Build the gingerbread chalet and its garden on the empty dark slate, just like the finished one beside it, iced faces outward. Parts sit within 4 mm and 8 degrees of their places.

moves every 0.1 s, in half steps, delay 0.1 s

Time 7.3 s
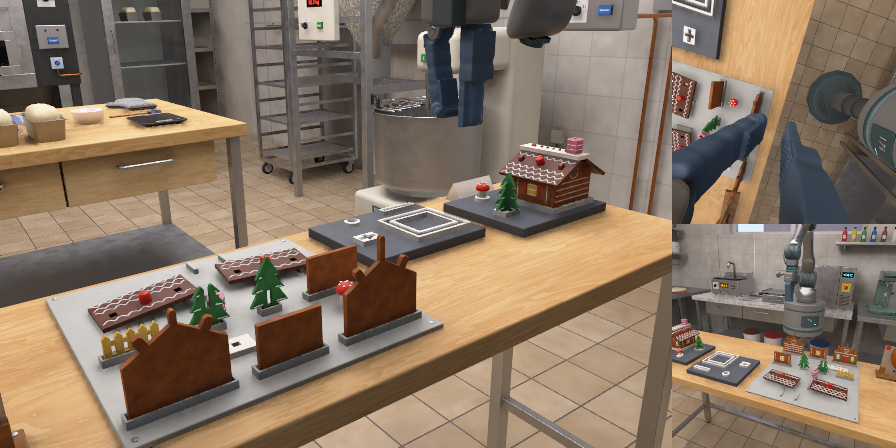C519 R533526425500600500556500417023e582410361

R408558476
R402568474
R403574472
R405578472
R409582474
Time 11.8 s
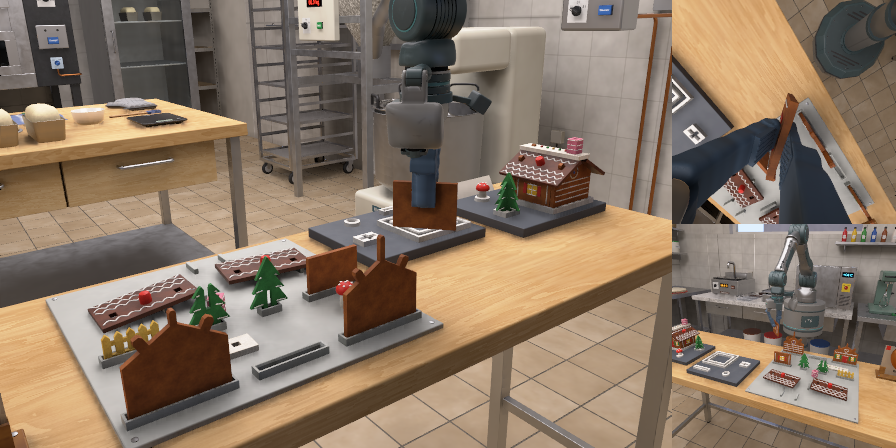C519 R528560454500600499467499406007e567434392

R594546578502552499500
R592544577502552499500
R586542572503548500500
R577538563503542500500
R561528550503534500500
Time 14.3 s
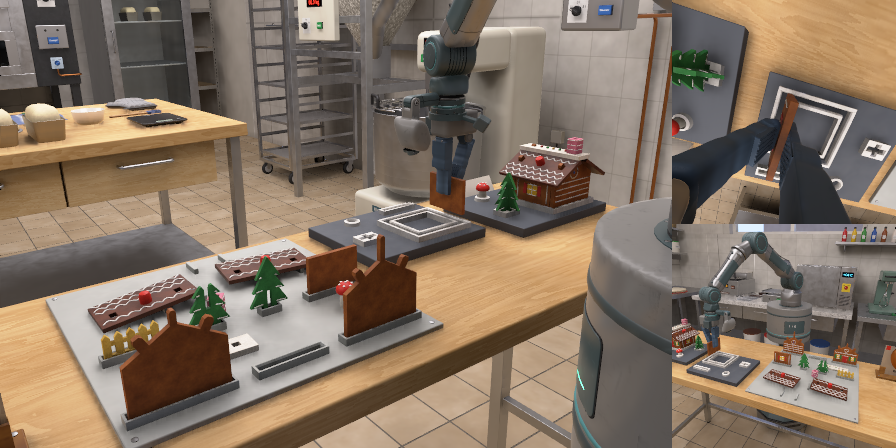C519 R547578533500600500417500444007e568451463

hold
hold
hold
hold
hold
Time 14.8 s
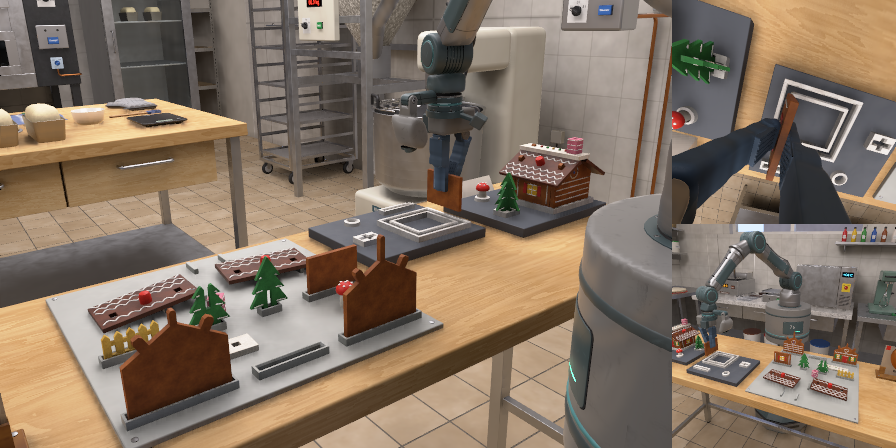C519 R546577535500600500417500444007e567451465

hold
hold
R502500497
R502504497
R502508497498500499500
R503508495
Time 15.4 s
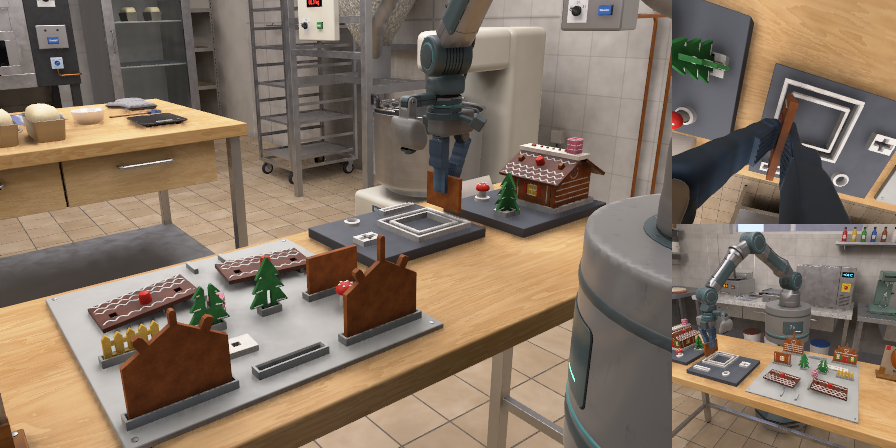C519 R546578536500600500417500444007e567452466

R503510495
R503510495
R502510497
R501508498
R501508498
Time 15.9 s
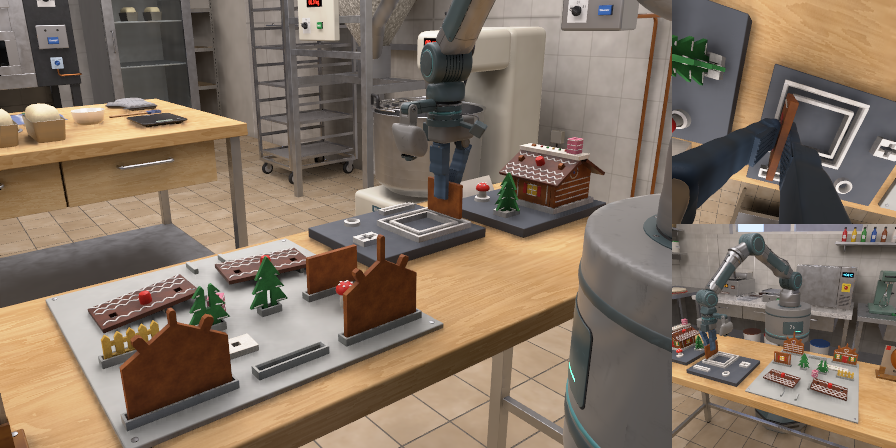C519 R547581535501600499417500444007e567454467

R502508497
R502508497
R502508497
R501508498
hold
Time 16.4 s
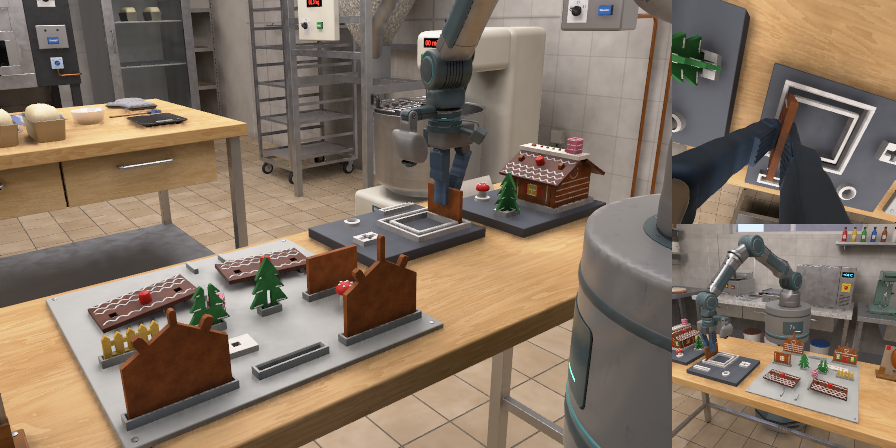C519 R547584535501600499417500444007e567455468

R499500497
hold
hold
R501496498
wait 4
R501498496500500500510
hold
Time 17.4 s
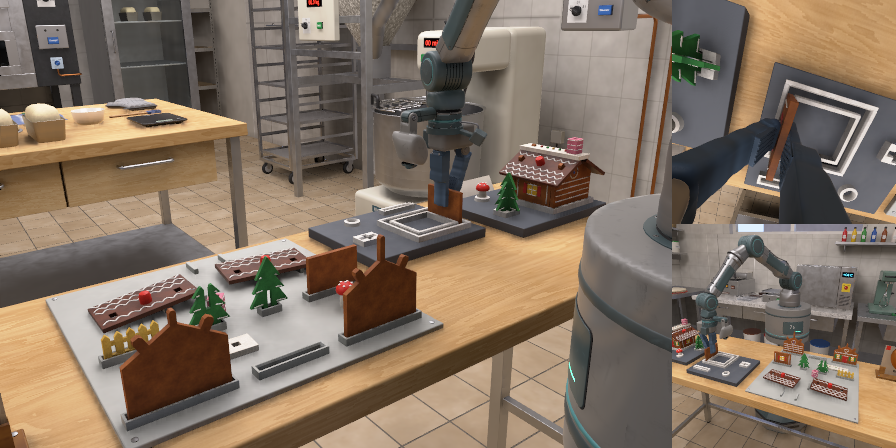C519 R547585536501600499417500444007e567456468

hold
hold
R501498498
hold
hold
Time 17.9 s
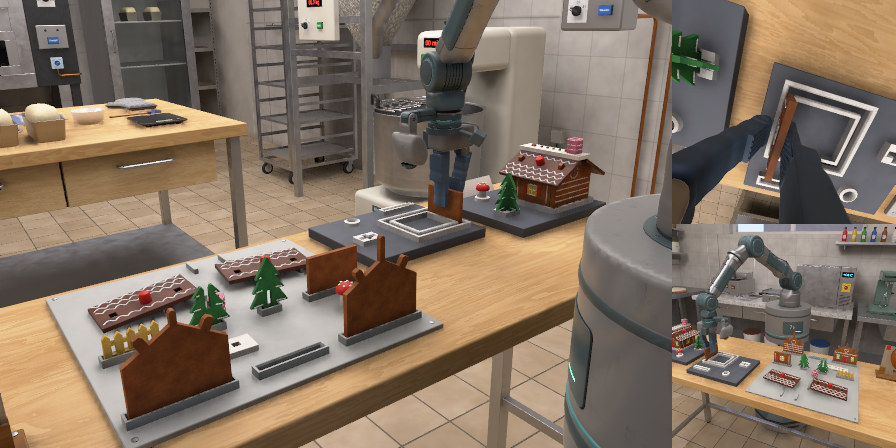C519 R547585535501600499417500444017e567456468

R499492497
R498474496
R498442496
R493426488500504500500
R483438476500512500500
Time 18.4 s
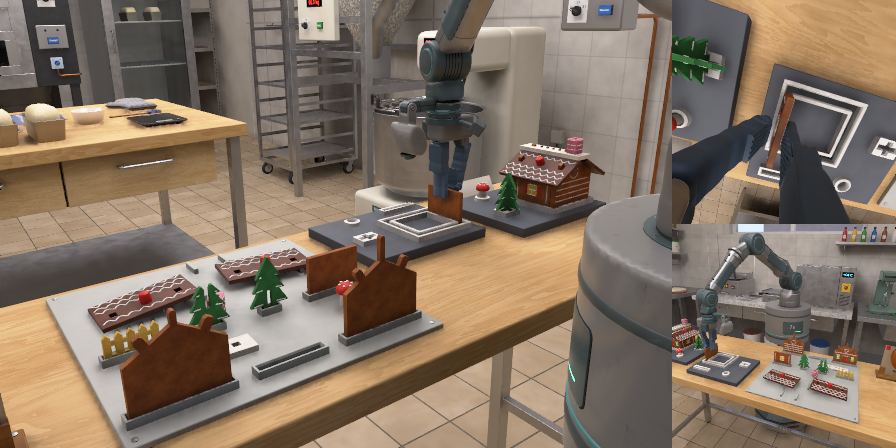C519 R546578535501600499417500444017e567453466

R465462455500526500500
R446478432500544500500
R433482414500554500506
R427484408500558500500
R427486408499558502500
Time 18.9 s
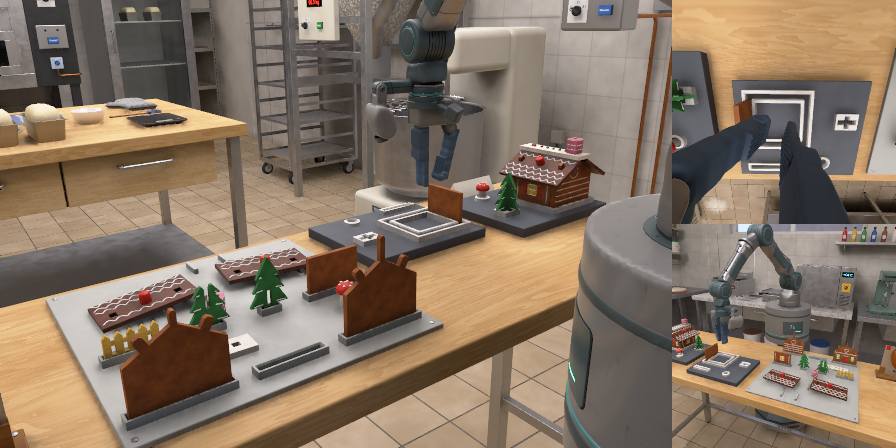C519 R534570520501600500404501474023e562442457

R428490408500558502500
R428494407500558502500
R427498407500558500500
R427502408500560500500
R429508408500560502500
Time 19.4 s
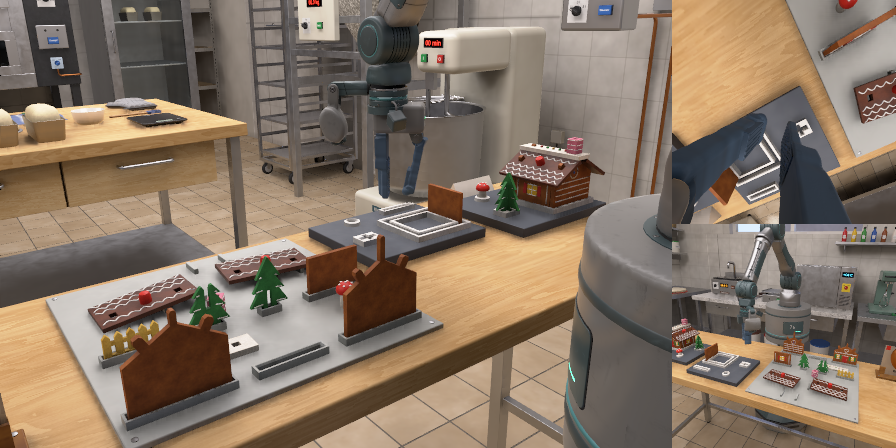C519 R516569497501600500403501525023e552434445

R428510409501558502500
R428512409499558503500
R431514413499556503500
R438516419500552503500
R448516431500544500500
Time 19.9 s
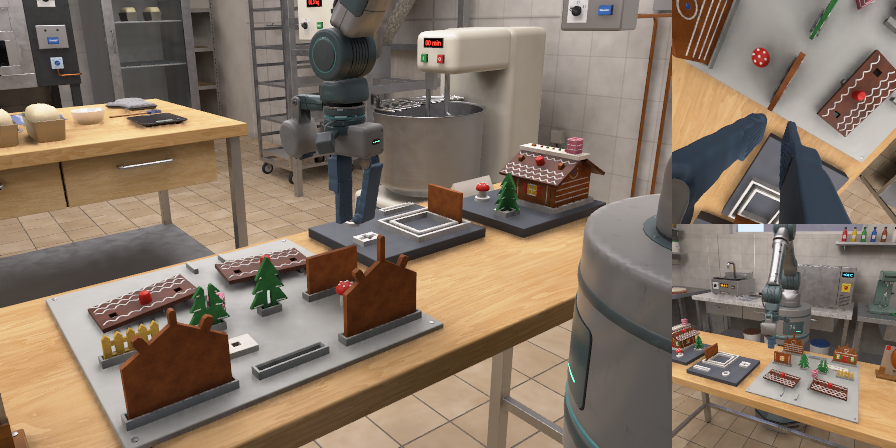C519 R497573475500600500428500569023e541433435

R462516450500532500500
R476512470499520502500
hold
hold
hold
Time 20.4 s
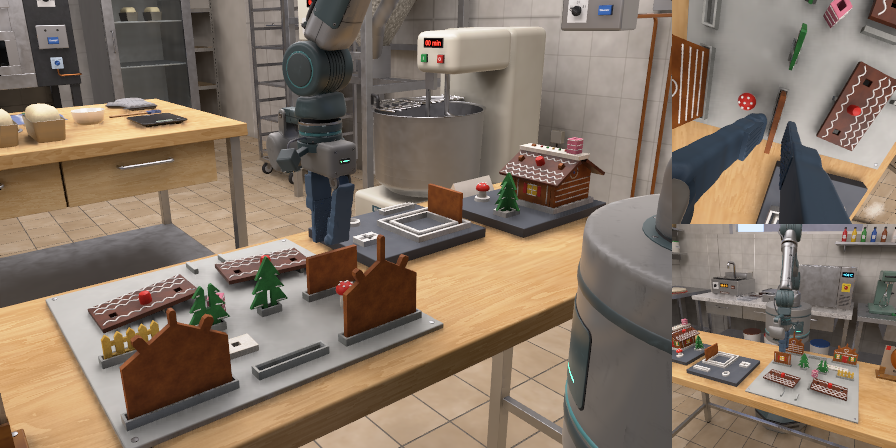C519 R490576466500600500444500583023e534435430

hold
R507512493
R514528487
R512550489
R506558495
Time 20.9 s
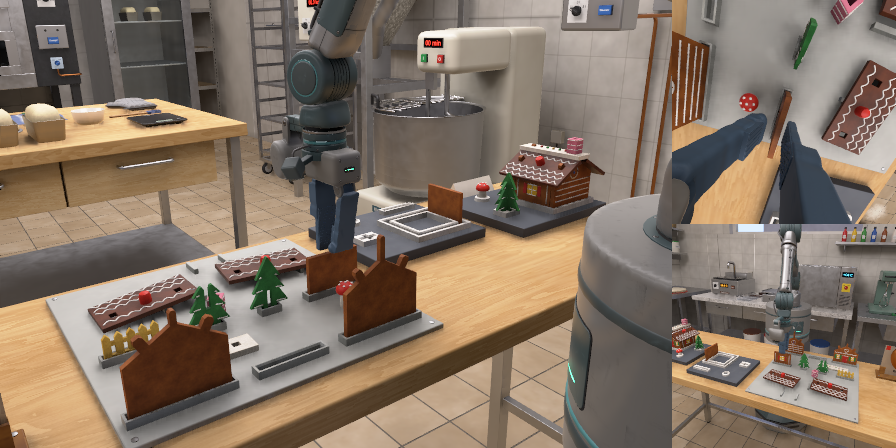C519 R492580465500600500443500582023e533436431

R503546495
R502520497501500498484
R503502495
hold
hold
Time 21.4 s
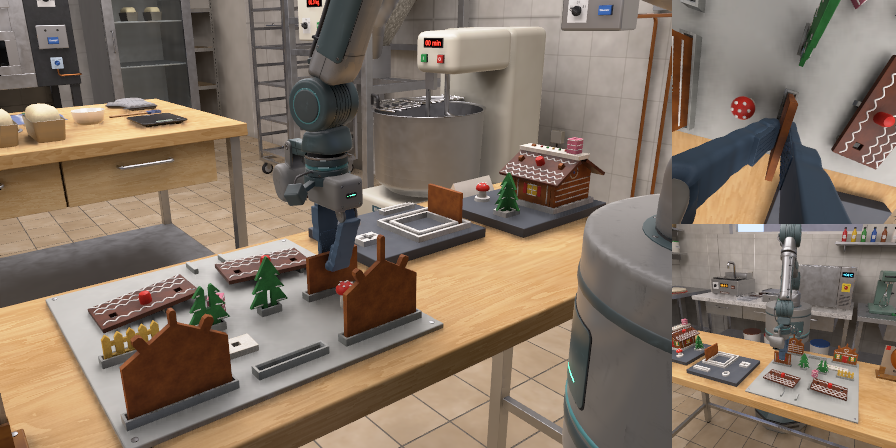C519 R492588465501600500444500583007e530442434

R502494497
R502482497500500500497
R504466498
R507450505500494500500
R511444515500486500500
R522452538500468500500
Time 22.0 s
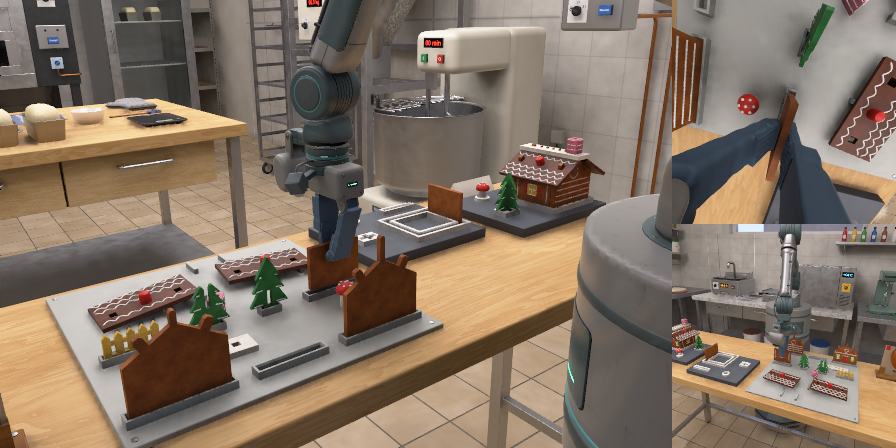C519 R493583465501600500442500582007e532438432

R535466559500452500500
R543476572498442499500
R543480575499440499500
R543484573500438500500
R543486572500438500500
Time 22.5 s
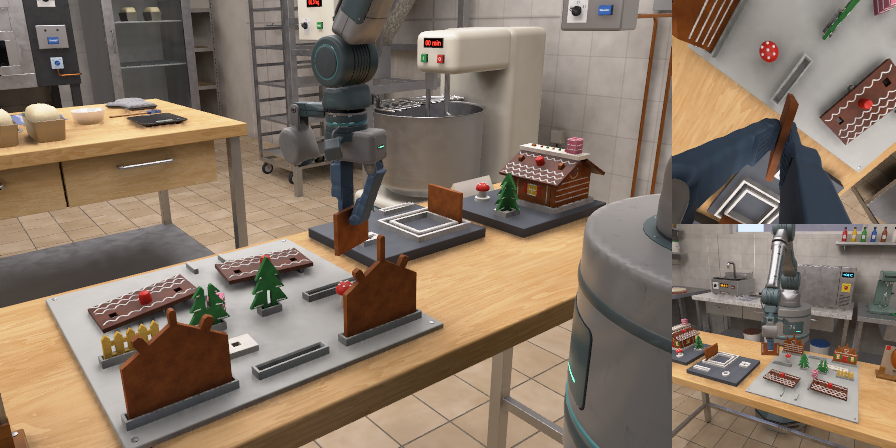C519 R501575480501600499415501552007e541435437

R546490571500438500500
R545494571500440500500
R544500572502440500500
R544504572502438500500
R542506572500438500500
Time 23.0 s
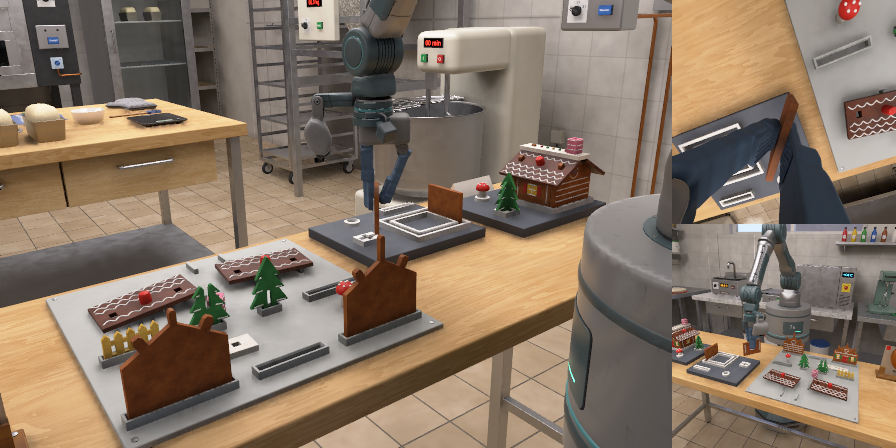C519 R512573499500600499400500501007e548438446

R542510571500440500500
R540512566500444500500
R538514557502450501500
R526518540502464501500
R515522522503478499500
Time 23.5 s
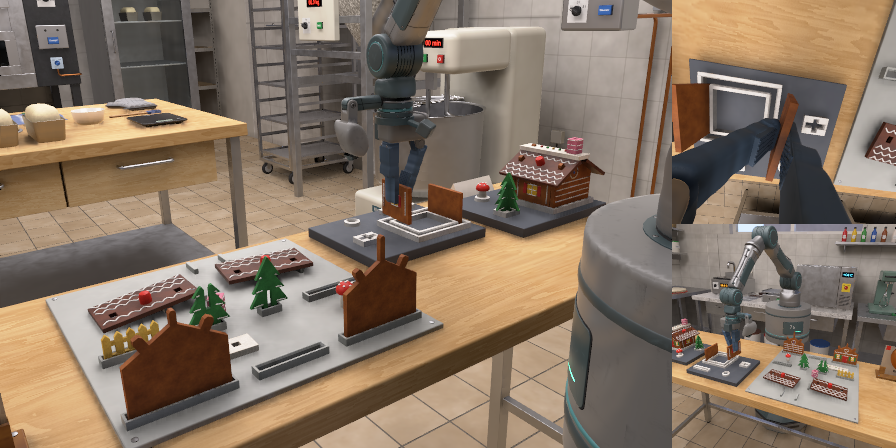C519 R522577517500600499412499452007e554446456

R506516506
R503504499
R501496498500500500500
hold
hold
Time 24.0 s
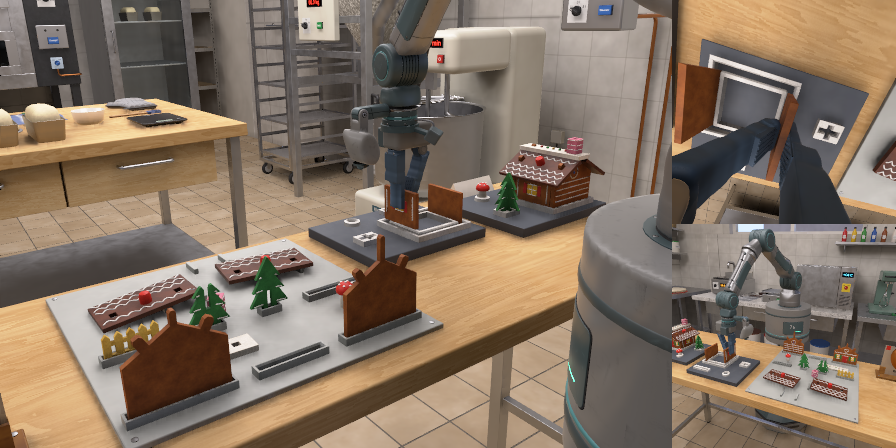C519 R524580520500600499418500443007e554449459

hold
R501500496502502501500
R502504494502502504500
R502508494
R503508495
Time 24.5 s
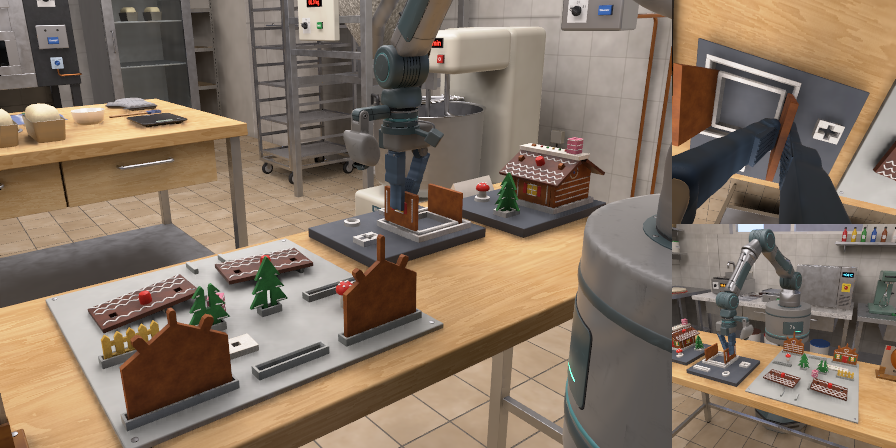C519 R524581519499600500417499444007e554449459

R502510497
R501508498
R501510498
R502510497
R502508497
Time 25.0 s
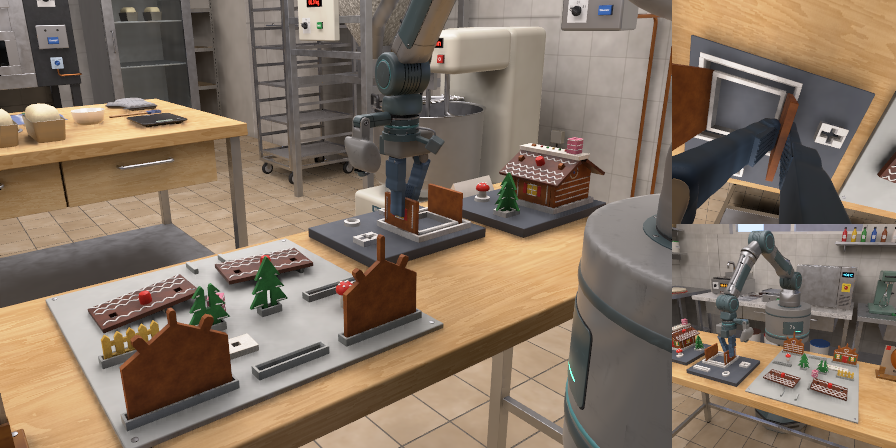C519 R524584519499600500417499444007e554451460

hold
hold
R501496498
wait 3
R502498497500500500510
hold
R501500496
hold
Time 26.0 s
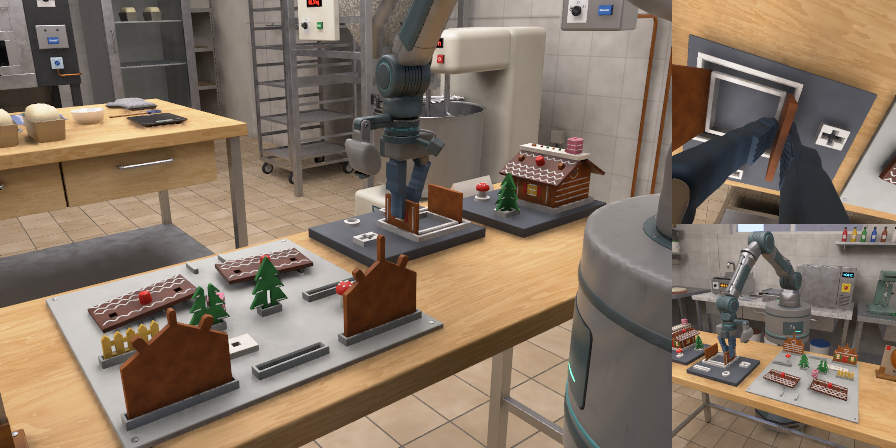C519 R524585519499600500417499444016e554451460

R499496497
R499492497
R498480496
R498448496
R498424492500502500500
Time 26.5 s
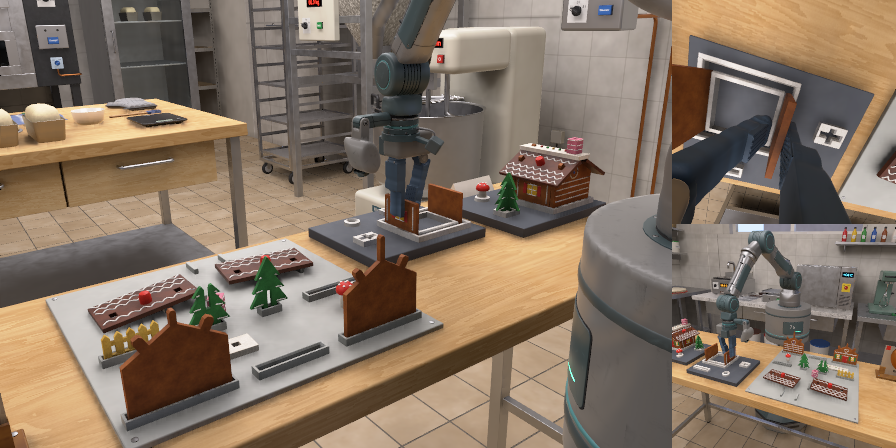C519 R524583519499600500417499444017e554450460

R498430474500512500500
R493450449500524500500
R486460422500540500500
R481460400498552499506
R482462388498556499500
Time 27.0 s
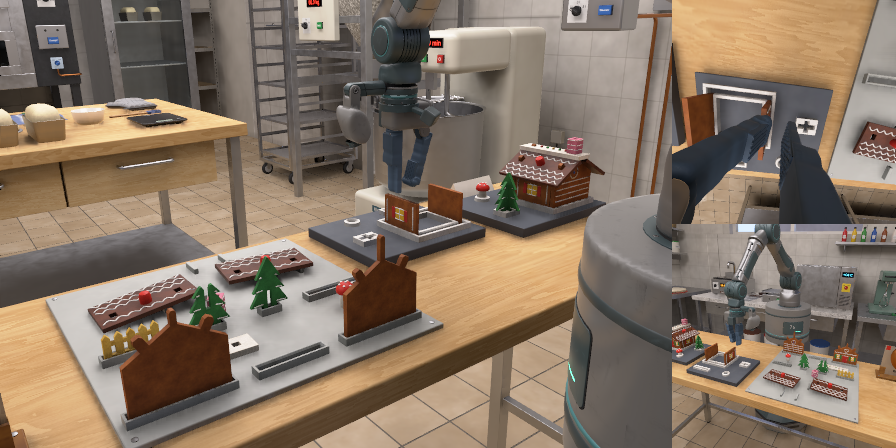C519 R522569508499600500407499462017e555438450

R480464387498558499500
R482468389500558500500
R481472388498558500500
R482476387498558500500
R480478387498560500500
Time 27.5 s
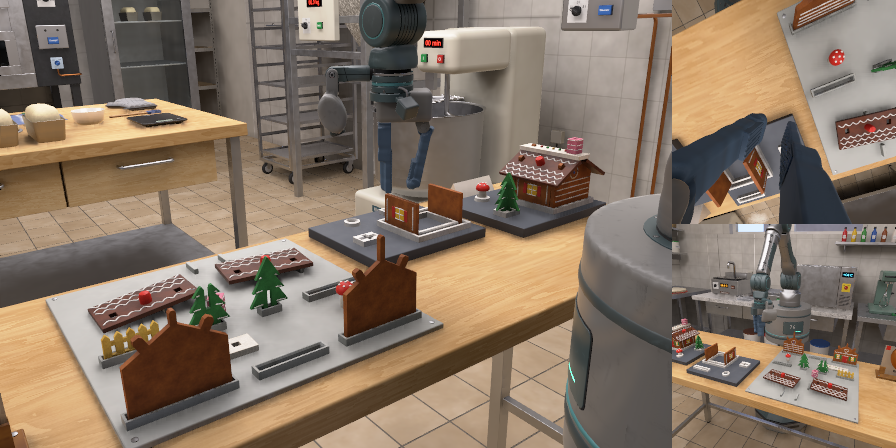C519 R517561479500600500401500513023e554424433

R480482386498560500500
R482486387498558501500
R481490389498558501500
R480494390498556501500
R482496399498552501500
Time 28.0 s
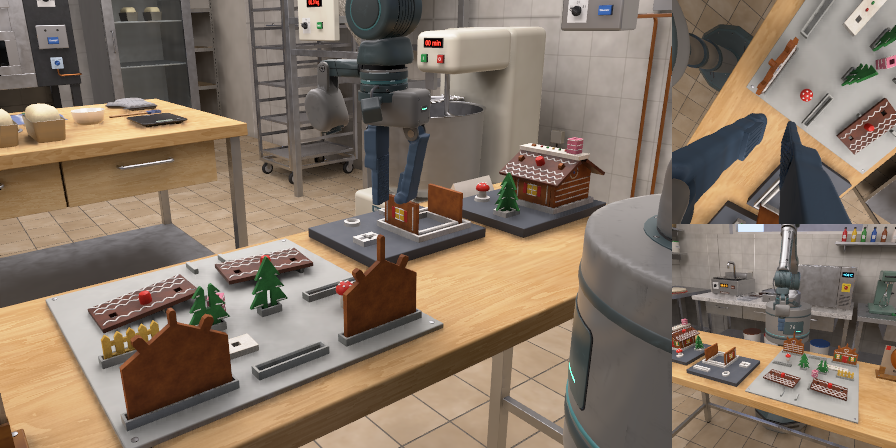C519 R512558451500600500420500560023e553416417

R486498411500546500500
R489504435500534500500
R494506458499522502500
R497504480
R500500493497504500500
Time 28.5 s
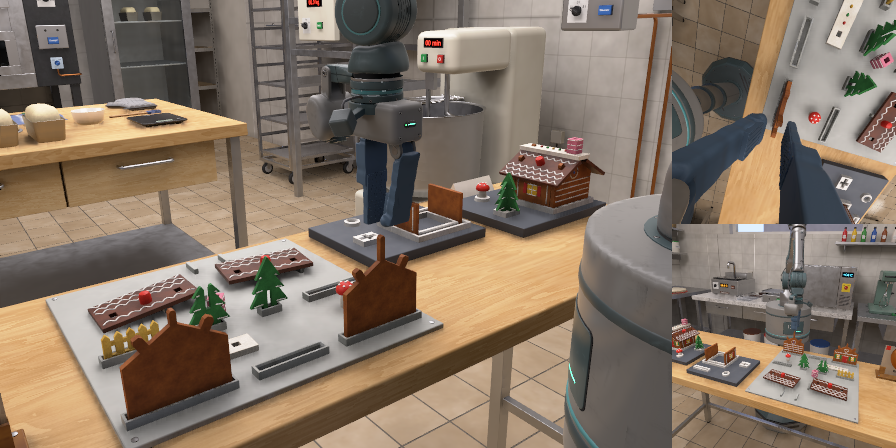C519 R509559434500600501443499582023e552413407

hold
hold
hold
R503524499
R503556499
